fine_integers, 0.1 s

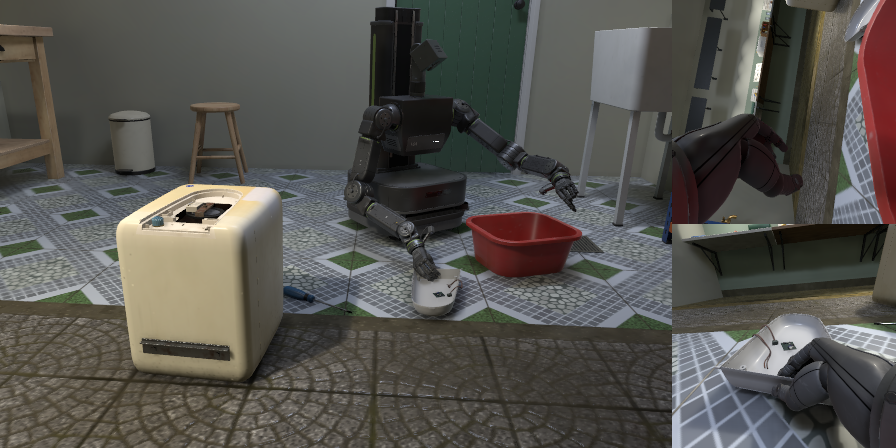R 555 -275 28, 62 39 -68, 62 -78 11, 0, tips 13 32 103, 17 39 103, 4 41 105, -10 58 101, -18 44 92. L 747 138 260, 74 -3 -68, -34 85 -41, 21, tips 12 -16 104, 13 -63 106, 5 -36 62, -8 -34 56, -18 -33 50. Base. Camera 1851 -1448 779, -82 48 -31, 51 86 0
55460,-27459,2801,-25630,-9619,-11768,0,1275,3227,10329,1697,3943,10258,398,4059,10461,-984,5822,10097,-1799,4425,9203,74740,13838,26032,-6251,22493,-3147,2139,1239,-1562,10440,1257,-6283,10572,528,-3639,6235,-828,-3385,5566,-1791,-3287,4955,0,0,0

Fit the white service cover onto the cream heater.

55366,-27397,2757,-25440,-9308,-11906,0,1899,7020,7719,1639,2401,9288,429,2902,9770,-1062,5528,10126,-2264,3908,9053,74757,13831,25970,-6247,22503,-3130,2146,1232,-1589,10444,1241,-6298,10572,526,-3640,6245,-830,-3389,5582,-1783,-3305,4994,2,-17,-1
